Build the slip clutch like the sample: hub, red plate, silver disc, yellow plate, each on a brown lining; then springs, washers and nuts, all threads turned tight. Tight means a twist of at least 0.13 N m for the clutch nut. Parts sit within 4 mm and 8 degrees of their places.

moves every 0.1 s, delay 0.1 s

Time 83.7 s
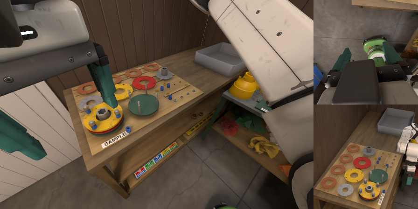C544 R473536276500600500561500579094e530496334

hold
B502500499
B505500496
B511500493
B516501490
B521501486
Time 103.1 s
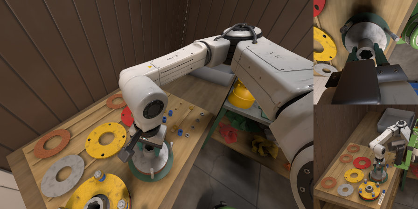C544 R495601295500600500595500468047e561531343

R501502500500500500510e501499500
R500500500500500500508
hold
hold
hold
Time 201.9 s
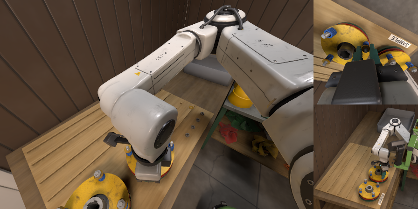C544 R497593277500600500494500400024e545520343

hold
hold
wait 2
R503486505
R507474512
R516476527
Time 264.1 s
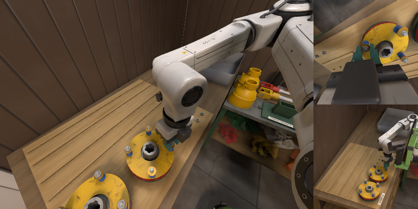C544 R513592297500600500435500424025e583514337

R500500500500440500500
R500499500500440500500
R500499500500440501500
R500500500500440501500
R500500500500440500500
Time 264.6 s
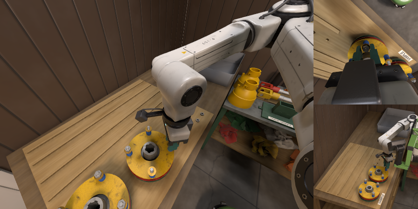C544 R513592297500600500547500412025e583515337

R500500500500440500500
R500500500500440500500
R501500500500440500500
R500499500500440500500
R500499500500440500500
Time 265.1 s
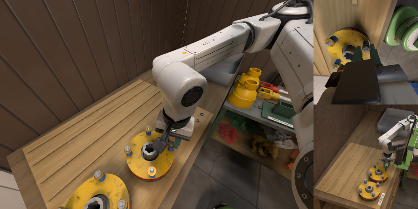C544 R513592297500600500600500490025e583515337

R500500500500440500500
R500500500500440500500
R500500500500440500500
R500500500500440500500
R500500500500444500475
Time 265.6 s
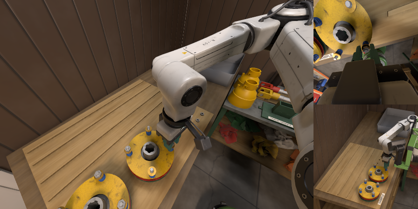C544 R513592297500600500555500584025e583516338

R500499500500464500500
R500499500500486500500
hold
hold
hold
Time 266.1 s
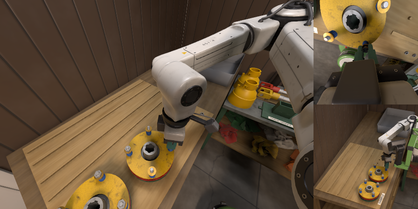C544 R513592297500600500515500599016e583516338

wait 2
R500500500500524500500
R500500500500548500500e501503500
R500500500500559500500
R500500500500560500500
R500500500500560500500
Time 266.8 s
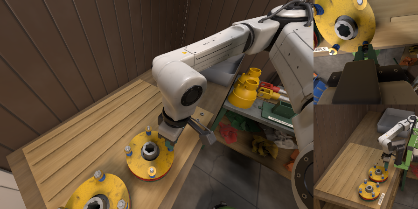C544 R513592297500600500572500569016e583517338

R500500499500560500500
R500500499500560500500
R500500499500560500500
R499500499500560500500
R499500499500560500500
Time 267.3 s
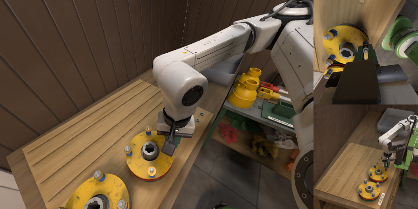C544 R513592297500600500591500458016e583515337

R499500499500560500500
R499500499500560500500
R498500500500560500500e499502501
R498500500500560500500
R498500500500560501500
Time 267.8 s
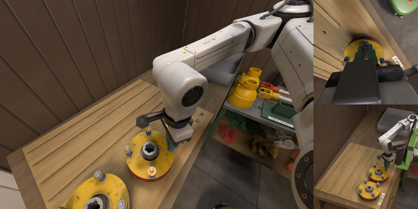C544 R514592297501600500515500401016e583515337

R498500500500560501500
R498500500501560501500
R498500501501560500500
R498500501500560500500
R498500501500561500500
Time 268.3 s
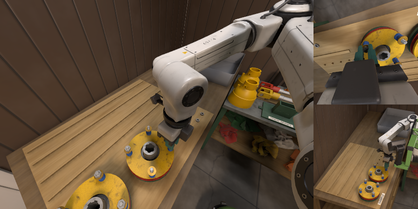C544 R514592297500600499420500440016e583514337

R498500501501561500500e500501502
R499500501501560500500
R499500501501560500500
R499500501501556500510
R499500501500536500509
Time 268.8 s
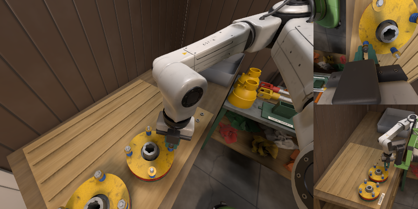C544 R513592296500600500410500543016e582513337

R500500501500514500500
hold
hold
hold
hold
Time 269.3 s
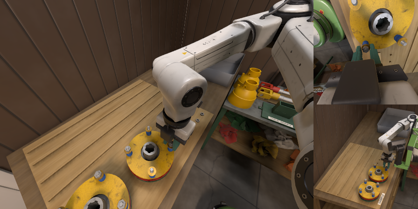C544 R513592297500600500422500562025e583514337

hold
R500500500500476500500
R500500500500451500500
R500499500500441500500
R500499500500440500500
R500500500500440500500
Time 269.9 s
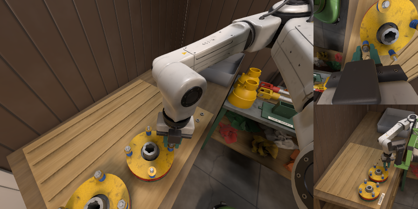C544 R513592297500600500402500479025e583514337

R500500500500440501500
R500500500500440501500
R500500500500440500500
R500500499500440500500
R500499500500440500500
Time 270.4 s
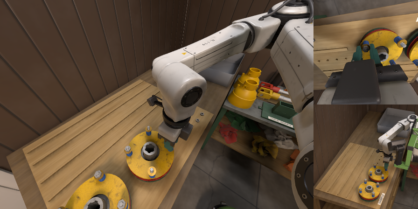C544 R513592296500600500474500404025e582514337

R500499500500440500500
R500500500500440500500
R500500500500440501500
R501500500500440501500
R500500500500440500500
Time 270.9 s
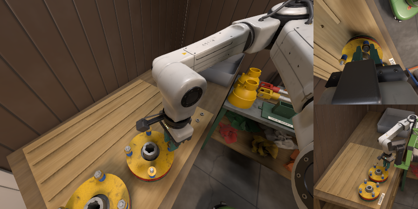C544 R513592297500600500573500432025e583516337

R500500500500440500500
R500499500500440500500
R501499500500440500500
R500500500500440500500
R500500500500440500500
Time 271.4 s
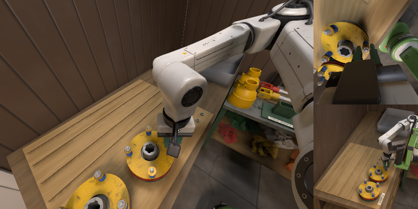C544 R513592296500600500597500523025e582515337

R500500500500440500500
R500500499500439500500
R500500500500439500500
R500499500500444500475
R500499500500465500500
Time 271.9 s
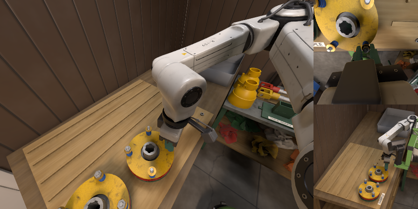C544 R513592297500600500520500598025e583516338

R500500500500486500500
R500500500
hold
hold
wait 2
R500500500500524500500
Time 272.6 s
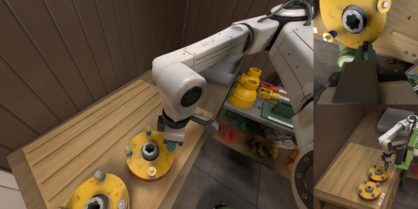C544 R513592296500600500517500599016e582516337

R500500500500549500500e501503500
R500500500500560500500
R500500500500560500500
R500500500500560500500
R500500500500560500500
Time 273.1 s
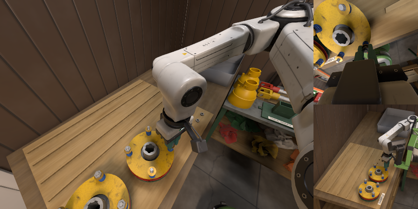C544 R513592296500600499595500533016e583516337

R500500499500560500500
R500500499500560500500
R499500499500560500500
R499500499500560500500
R499500499500560500500
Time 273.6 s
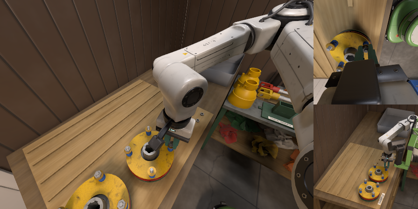C544 R513592296500600500573500431016e582515337

R499500500500560500500
R499500500500560500500
R498500500500560500500
R498500500500560500500
R498500500500560500500
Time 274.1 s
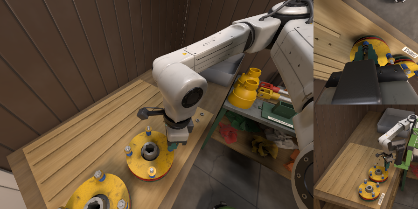C544 R513592296501600500483500401016e582514337

R498500500500560501500
R498500501500560501500
R498500501500560500500
R499500501501560500500e500502501
R499500501501560500500
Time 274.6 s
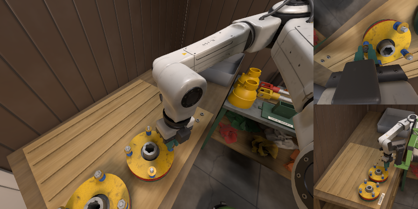C544 R513592296500600499405500469016e582514337

R499500501501561500500
R499500501500561500500
R499500501500556500510
R499500501501536500509
hold
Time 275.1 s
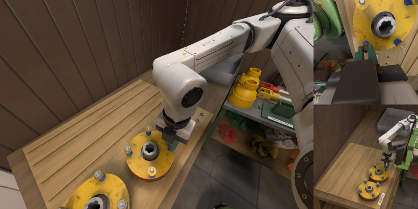C544 R513593297500600500420500561016e583515337

R500500501500502500500
hold
hold
hold
hold
R500499500500476500500
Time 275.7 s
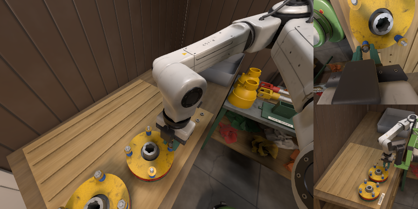C544 R513593297500600500420500559025e583515337

R500499500500452500500
R500500500500441500500
R500500500500440500500
R500500500500440500500
R500500500500440501500
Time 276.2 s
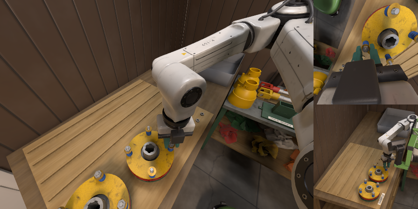C544 R513593297500600500405500469025e583515338

R500500500500440501500
R500499500500440500500
R500499499500440500500
R500500500500440500500
R500500500500440500500
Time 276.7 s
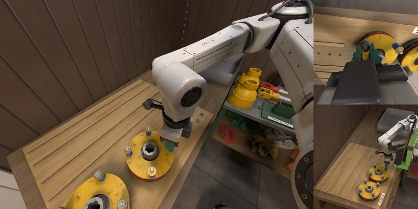C544 R513593297500600500484500401025e583515338

R500500500500440500500
R500500500500439501500
R501500500500439501500
R501499500500440500500
R500499500500440500500
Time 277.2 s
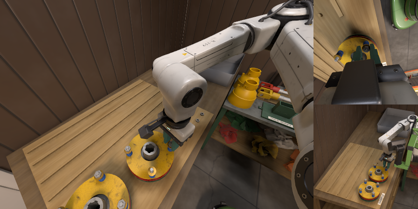C544 R513593297500600500586500449025e583516337

R500500500500440500500
R500500500500440500500
R500500500500440500500
R500500500500440500500
R500500500500440500500
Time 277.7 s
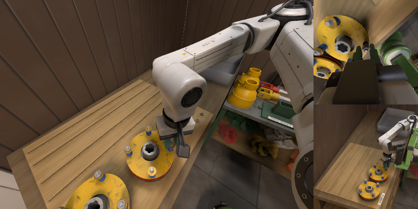C544 R513593297500600500585500553025e583516338

R500499499500440500500
R500499499500440500500
R500500500500444500475
R500500500500464500500
R500500500500486500500
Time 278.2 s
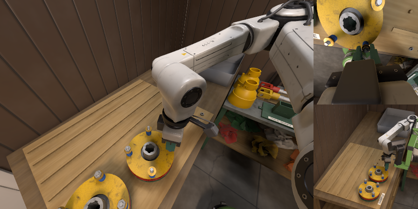C544 R513593297500600500517500599025e583516338

hold
hold
hold
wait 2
R500500500500523500500
R500500500500545500500e501503500
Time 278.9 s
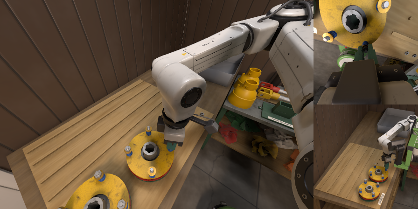C544 R513593297500600500526500597016e583516338

R500500500500554500500
R500500500500555500500
R500500500500556500500
R500500499500556500500
R500500499500555500500
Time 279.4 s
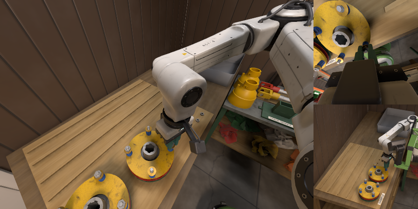C544 R513593297500600500592500540016e583516338

R500500499500555500500
R500500499500556500500
R499500499500556500500
R499500499500556500500
R499500499500556500500
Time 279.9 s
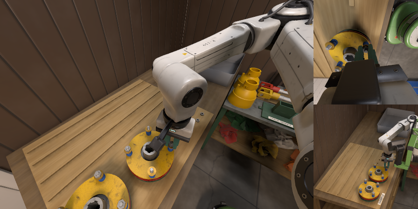C544 R513593297500600500583500444016e583515337

R499500499500555500500
R498500500500555501500
R498500500500556501500
R498500500500556501500e500504500
R498500500500556501500
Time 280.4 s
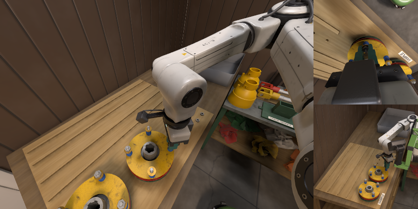C544 R514593297501600500497500400016e583515337

R498500500500556501500
R498500501500556500500
R498500501500553500500
R499500501501534500500
R499500501501514501500
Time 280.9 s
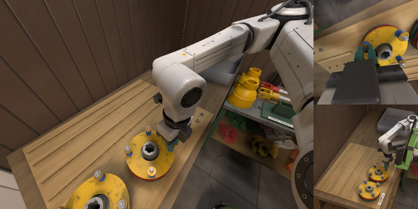C544 R513593297501600499417500444016e583515338

hold
hold
R499500501500501500512
hold
hold
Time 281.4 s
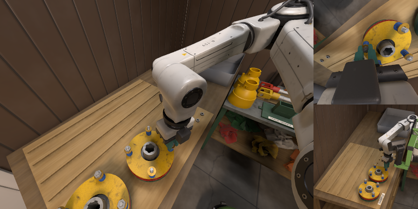C544 R513593297501600499414500449016e583515338

hold
hold
hold
hold
hold
R502486502500496500500
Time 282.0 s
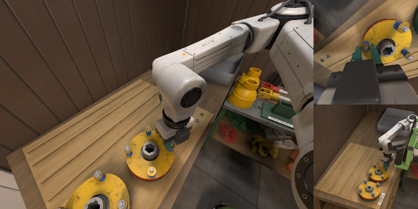C544 R513593297500600500414500449028e583515338

R506475507500490500500
R518482519500481500500
R528499532500473500500
R534511538500468500500
R534516538500467500500
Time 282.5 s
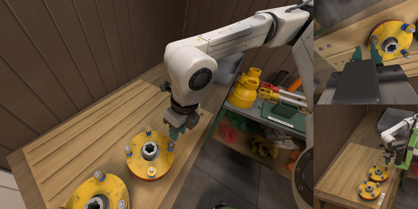C544 R522588307500600500433500425028e602514328

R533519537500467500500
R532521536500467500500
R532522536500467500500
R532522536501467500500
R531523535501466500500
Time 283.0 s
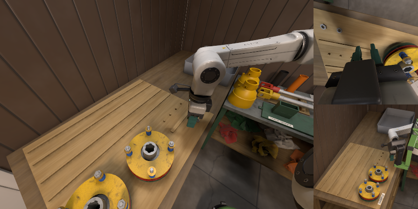C544 R539598326500600499487499401028e620522315

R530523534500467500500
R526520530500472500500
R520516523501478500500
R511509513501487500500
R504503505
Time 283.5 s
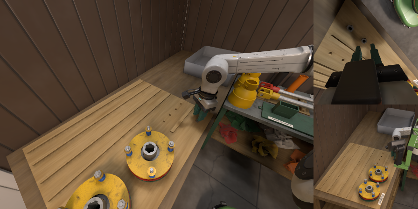C544 R552609342500600500535500406028e625527310

hold
hold
R494497492
R488495484
R483497476
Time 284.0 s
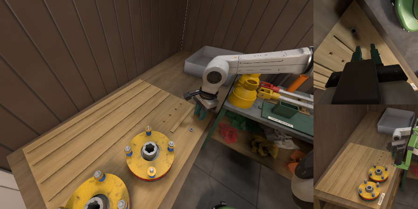C544 R551609340500600500536500407028e624526311

R480501473e493504509
R481502476e491508510
R485502481e494505508
R492501489
hold
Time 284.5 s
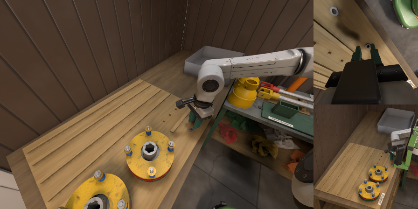C544 R542609329500600500536500407028e620527315

hold
hold
R500510499
R499519498
R499521498
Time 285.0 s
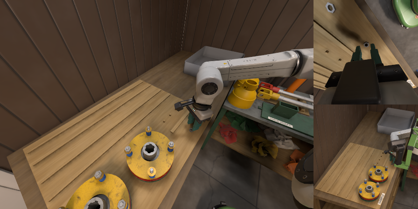C544 R541613327500600500537500407028e619530315

R499515499
R500508500
hold
R500500500
R500500500500500500472
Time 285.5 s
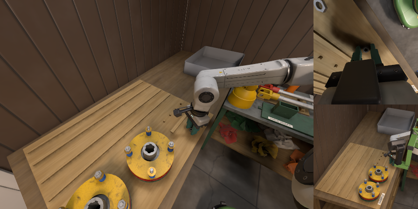C544 R541617327500600500537500407028e619533316

hold
hold
hold
hold
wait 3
R495485499500486500500
